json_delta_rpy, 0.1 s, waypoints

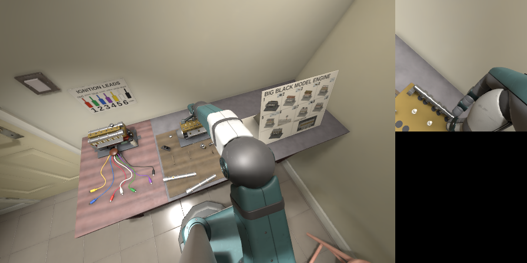R 95 695 1047, 2 1 -100, 4 100 1, 0, tips 15 35 125, 16 57 126, 6 44 70. Base. Head 71 60. Camera -38 236 1709, 17 47 -87, 94 -33 0

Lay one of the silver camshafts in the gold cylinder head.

{"arm": {"position": {"x": 0.2, "y": 0.2, "z": -3.6}, "rotation": {"roll": 0.0, "pitch": 0.1, "yaw": 0.0}, "thumb": {"thumb_x": -0.2, "thumb_y": 3.5, "thumb_z": -1.7}, "index": {"index_x": 0.5, "index_y": -3.4, "index_z": -1.0}, "middle": {"middle_x": 0.0, "middle_y": -0.1, "middle_z": -0.2}}, "base": {"forward": -1.0, "left": 0.0, "turn_left": 0.0}, "head": {"pan": -0.2, "tilt": 0.0}}
